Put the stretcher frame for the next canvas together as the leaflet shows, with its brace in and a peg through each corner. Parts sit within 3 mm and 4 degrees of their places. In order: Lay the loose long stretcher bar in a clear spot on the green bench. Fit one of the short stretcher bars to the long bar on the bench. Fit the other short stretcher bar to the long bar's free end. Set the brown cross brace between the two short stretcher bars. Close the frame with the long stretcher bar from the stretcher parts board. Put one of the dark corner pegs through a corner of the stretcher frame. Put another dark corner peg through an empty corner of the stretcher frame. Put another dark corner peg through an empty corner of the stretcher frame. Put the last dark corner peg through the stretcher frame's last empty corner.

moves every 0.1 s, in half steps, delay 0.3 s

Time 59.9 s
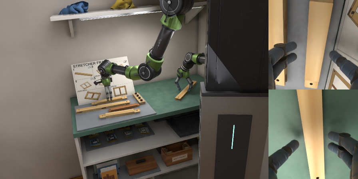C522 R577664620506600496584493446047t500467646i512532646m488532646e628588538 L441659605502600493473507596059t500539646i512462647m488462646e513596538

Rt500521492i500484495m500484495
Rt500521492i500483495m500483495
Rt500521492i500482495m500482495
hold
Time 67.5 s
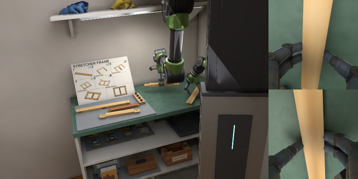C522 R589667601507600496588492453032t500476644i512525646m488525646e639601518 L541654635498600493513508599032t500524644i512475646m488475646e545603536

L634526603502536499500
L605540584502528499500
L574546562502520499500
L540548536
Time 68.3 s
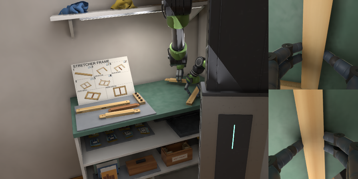C522 R589667601507600496588492453032t500476644i512525646m488525646e640601517 L579661663496600493546508588032t500524644i512475646m488475646e557588568

hold
Lt500480493i500519494
hold
L501498497
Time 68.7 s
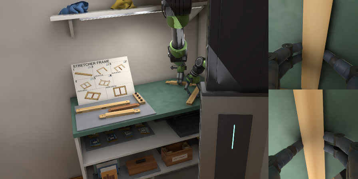C522 R589667601507600496588492453032t500476644i512525646m488525646e640601517 L580667664496600493547508588032t500524644i512475646m488475646e558585570

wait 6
L506498494
L512500490
L522500483
L534500478
L540498474500502500500
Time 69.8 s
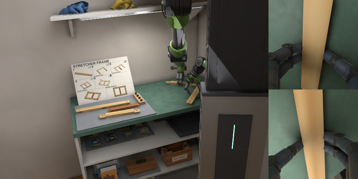C522 R589667601507600496588492453032t500476644i512525646m488525646e640601517 L580667664496600494547507588032t500524644i512475646m488475646e558585570

L542498473
L537498476
L530498480
hold
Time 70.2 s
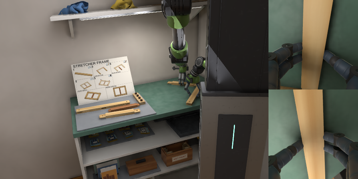C522 R589667601507600496588492453032t500476644i512525646m488525646e640601517 L584667661496600494547507588032t500524644i512475646m488475646e559587568

hold
hold
hold
Lt500485495i500514496m500514496
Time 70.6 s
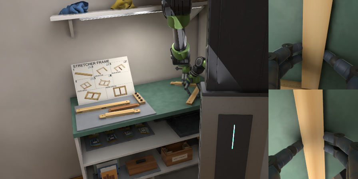C522 R589667601507600496588492453032t500475644i512525646m488525646e639601517 L589667659496600494548507588032t500524644i512475646m488475646e561589565

L501492497t500495499i500505499m500505499
L501474497t500501500i500499500m500499500
L499454496t500502500i500498500m500498500
L490446488500498500500t500502500i500497500m500496500
L474446474500496500500t500504500i500495500m500495500
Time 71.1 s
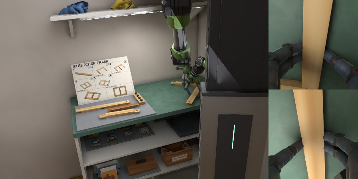C522 R589667601507600496588492453032t500476644i512525646m488525646e640601517 L589667658496600494548507588034t500526645i512475646m488475646e561589565

L443454449500492500500t500510500i500489500m500489500
L416460426500486500500t500510500
L389472403500482500500t500508501
L376484390498480501500
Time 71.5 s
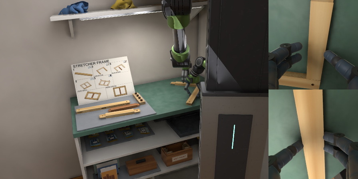C522 R589667601507600496588492453032t500475644i512525646m488525646e640601517 L587659656497600494547507588041t500529645i512471646m488471646e560591562

L367492384498480501500
L365496380498478501500
L364498379498478501500
L364500379498478501500
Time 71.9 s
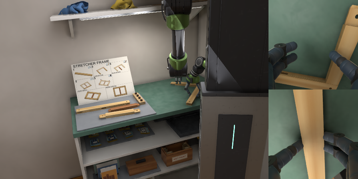C522 R589667601507600496588492453032t500475644i512525646m488525646e640601517 L571655643497600494539507592059t500539645i512463646m488463646e553600546

L364500379498478501500
L364500379498478501500
L364500379498478501500
L364500379498478501500
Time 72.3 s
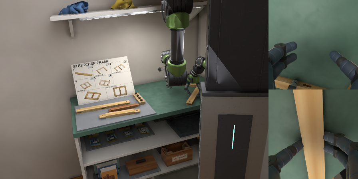C522 R589667601507600496588492453032t500475644i512525646m488525646e640601517 L550655625498600493528507596059t500539646i512463646m488463646e547605527

L365500380500478500500
L365500380498478501500
L365500380499478503500
L365500380499478503500
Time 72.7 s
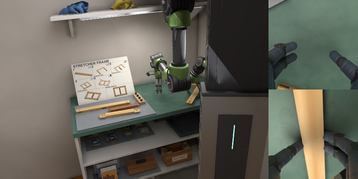C522 R589667601507600496588492453032t500475644i512525646m488525646e640601518 L529655606499600493516507598059t500539646i512463646m488463646e547607511

L365500380499478503500
L364500379498478501500
L364500379498478501500
L364500379498478501500
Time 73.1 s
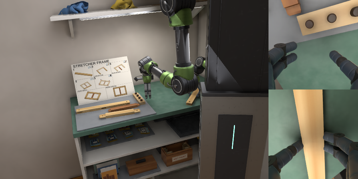C522 R589667601507600496588492453032t500475644i512525646m488525646e639601518 L508655589500600493505507600059t500539646i512463646m488463646e552606502

L367506384498480501500
L375514388499480503500
L397522407499484503500
L424526430499488503500
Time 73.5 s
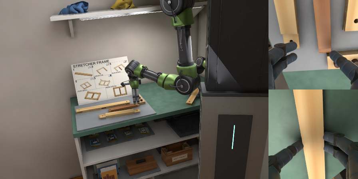C522 R589667601507600496588492453032t500475644i512525646m488525646e639601518 L487655571501600493493507600059t500539646i512463646m488463646e556606504

L454520458
L476512478
hold
hold
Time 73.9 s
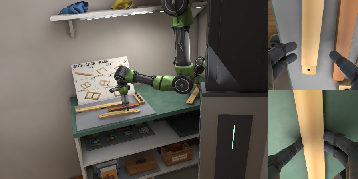C522 R589667601507600496588492453032t500475644i512525646m488525646e639601518 L472658557501600494485506599059t500539646i512463646m488463646e553606509

L501500497
hold
hold
hold
L502520496t500492500i500508500m500508500
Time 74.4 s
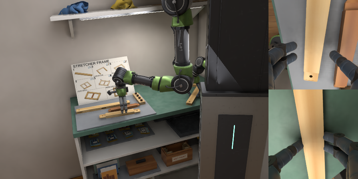C522 R589667601507600496588492453032t500475644i512525646m488525646e639601518 L469659556501600493484507598059t500539646i512463646m488463646e552606510

Rt500519495i500481493m500481494 L502538496500498500500t500488500i500512500m500512500
L504538495t500488500i500512500m500512500
Lt500495500i500503500m500503500
L502510499500500500500t500493498i500505499m500505499
L502502499t500486495i500510497m500510497
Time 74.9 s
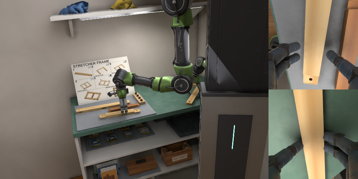C522 R589667601507600496588492453032t500475645i512524646m488525646e639601518 L470663555501600493484507598043t500531646i512470647m488471646e552606510

Lt500478491i500517495m500517495
Lt500479492i500517495m500517495
Lt500479493i500518495m500518495
Lt500480493
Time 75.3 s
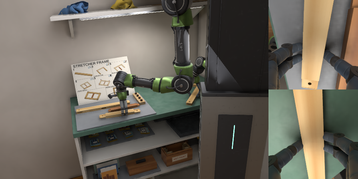C522 R589667601507600496588492453032t500475645i512524646m488524646e639601518 L470665555501600493483507598033t500525644i512475646m488474646e552606510

L501494497
L501474497
L502450499
L509440511500506500500
L525442527500514500500
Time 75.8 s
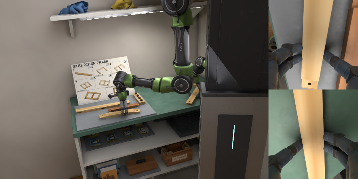C522 R589667601507600496588492453032t500475645i512524646m488524646e640601518 L470665555501600493484507598032t500524644i512475646m488475646e552606510

L550452558500528500500
L578460587500542500500
L606472608500552500500
L626484616500558500500
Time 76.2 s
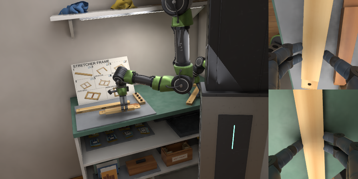C522 R589667601507600496588492453032t500475645i512524646m488524646e640601518 L471658557501600493486507599032t500524644i512475646m488475646e552606509

L644492614502556499500
L654496605502554499500
L664498591502546499500
Rt500519494i500482494m500483494 L673500576501540497500
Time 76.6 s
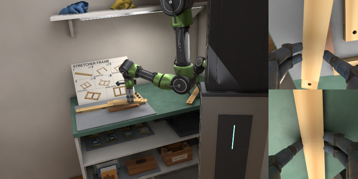C522 R589667601507600496588492453032t500475645i512524646m488524646e639601518 L484653572499600492510508599032t500524644i512475646m488475646e552606508

L680500557501532497500
L683502539501526497500
L679516515502518499500
L666534499
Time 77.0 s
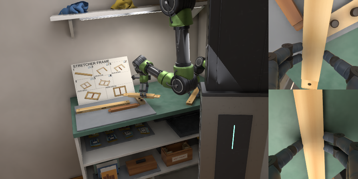C522 R589667601507600496588492453032t500475645i512524646m488524646e639601518 L508652587496600492535508593032t500524644i512475646m488475646e552606504

L635546488
L598552486
R502504499500500500500 L558556486
L529554493
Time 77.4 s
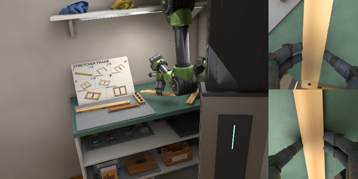C522 R589667601507600496588492453032t500475645i512524646m488524646e639601518 L535654592495600492546509588032t500524644i512475646m488475646e550605497

L511546495
L505534497
hold
R501502497
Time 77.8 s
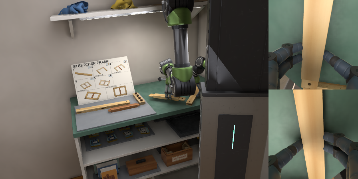C522 R589667601506600497588493453032t500475645i512524646m488524646e640601518 L547663590496600493546508588032t500524644i512475646m488475646e548605493

hold
hold
hold
L507500496
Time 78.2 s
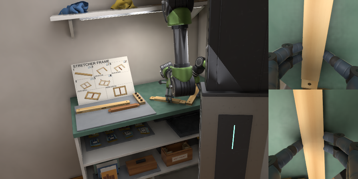C522 R589667601506600497588493453032t500475645i512524646m488524646e640601518 L548667590496600493547508588032t500524644i512475646m488475646e548604492

L514500493502500499500
L526500485
L535500480
L541500478500498500500t500481494i500518494m500518494
L543500479
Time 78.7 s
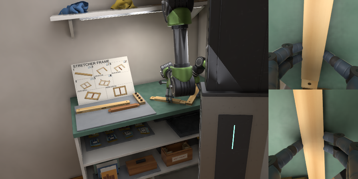C522 R589667601506600497588493453032t500475645i512524646m488524646e640601517 L549667590496600493546508588032t500524644i512475646m488475646e548604492

L538500482
L532500484
hold
hold
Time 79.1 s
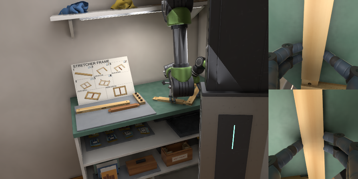C522 R589667601506600497588493453032t500475645i512524646m488524646e640601517 L554667587496600493546507589032t500525644i512475646m488475646e546604489

L505500497
hold
hold
L496500501
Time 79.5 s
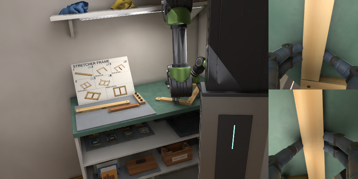C522 R589667601506600497588493453032t500475645i512524646m488524646e640601517 L558667585496600493546507589032t500525644i512475646m488475646e544603488

L492500503500498500500
L496500501
L502500496500498500500
L507500496
hold
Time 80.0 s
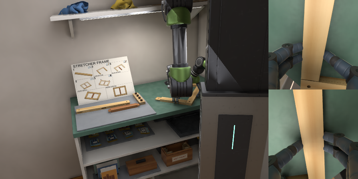C522 R589667601506600497588493453032t500475645i512524646m488524646e640601518 L558667585497600493546507589032t500525644i512476646m488475646e544603488

hold
hold
hold
L501498497t500490498i500509498m500509498
